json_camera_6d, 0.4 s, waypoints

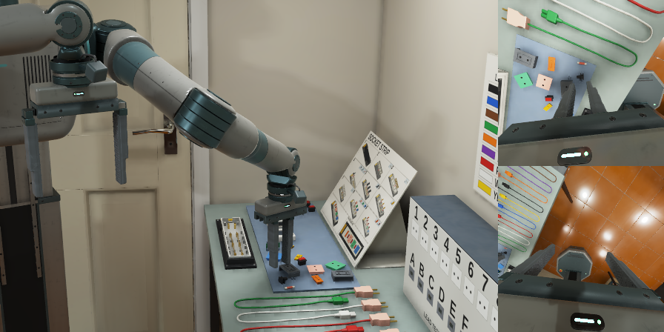R -278 26 1157, -1 95 30, -87 14 -47, 128. L 77 235 1753, -1 96 30, -81 17 -56, 28. Base. Camera 803, 1 -96 -30
{"right": {"position": [-0.278, 0.026, 1.157], "rotation": [0.494, 0.262, -0.829, -0.869, 0.141, -0.474], "gripper": 0.128}, "left": {"position": [0.077, 0.235, 1.753], "rotation": [0.587, 0.243, -0.772, -0.809, 0.169, -0.563], "gripper": 0.028}, "base": [0.000, 0.000, 0.000]}

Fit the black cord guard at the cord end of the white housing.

{"right": {"position": [-0.278, 0.026, 1.157], "rotation": [0.494, 0.261, -0.829, -0.869, 0.141, -0.474], "gripper": 0.128}, "left": {"position": [0.083, 0.238, 1.746], "rotation": [0.477, 0.264, -0.838, -0.879, 0.135, -0.457], "gripper": 0.028}, "base": [0.000, 0.000, 0.000]}
